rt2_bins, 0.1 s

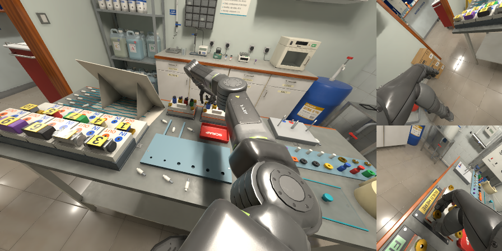R 454 -672 75, 0 0 -100, -77 -63 0, 29, tips 15 25 124, 24 68 126, 7 69 125, -9 40 65, -21 39 59. L 261 523 329, 0 0 -100, -100 0 0, 96, tips 15 12 123, 21 -106 124, 4 -106 125, -13 -107 122, -28 -104 102. Base. Head -48 38. Camera 99 -64 476, 47 -59 -66, -74 -67 7

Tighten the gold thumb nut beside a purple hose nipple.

0 128 128 128 128 128 138 173 128 128 128 128 128 128 128 128 128 127 128 129 128 128 128 128 128 128 128 128 128 0 128 128 128 128 128 128 128 128 128 128 128 128 128 128 128 128 128 128 128 128
